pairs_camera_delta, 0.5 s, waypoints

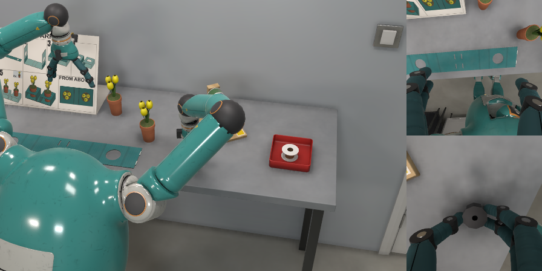R -40 78 1786, 1 74 67, 5 67 -74, 27, tips 0 -22 145, 12 23 147, -12 20 146. L -435 -184 1705, 2 75 66, 95 20 -26, 126, tips 0 75 145, 12 -74 147, -12 -74 147. Base. Camera 1272, -2 -75 -66

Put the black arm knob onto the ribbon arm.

R: position x=+27 y=-38 z=-27 rotation rx=+14.0 ry=-3.7 rz=+3.7 grip=-15 thumb thumb_x=+0 thumb_y=+23 thumb_z=-9 index index_x=+0 index_y=-19 index_z=-7 middle middle_x=+0 middle_y=-16 middle_z=-6 | L: position x=+0 y=+0 z=+0 | base forward=+0 left=+0 turn_left=+0.0
